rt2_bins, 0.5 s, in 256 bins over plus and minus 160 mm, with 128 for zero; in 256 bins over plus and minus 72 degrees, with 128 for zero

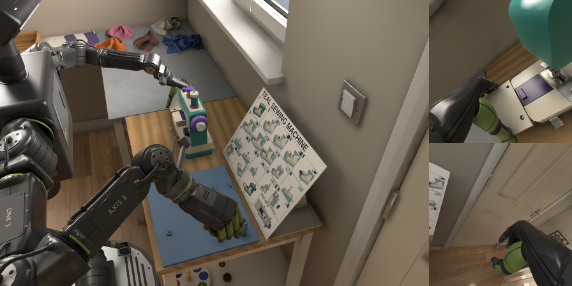R 410 -435 291, 14 -10 -98, 81 -56 17, 23, tips 15 20 124, 15 73 125, 7 44 74, -10 40 66, -22 39 59. L 503 407 63, -1 -1 -100, -100 -1 1, 96, tips 14 16 121, 21 -106 124, 4 -105 126, -12 -105 122, -28 -99 105. Base. Camera 259 -878 930, 22 73 -64, 95 -30 -1

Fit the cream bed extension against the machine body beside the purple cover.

0 128 128 128 128 128 128 193 128 128 128 128 128 128 128 128 128 128 128 128 128 128 128 128 128 123 128 128 128 11 128 128 128 128 128 128 128 128 128 128 128 128 128 128 128 128 128 128
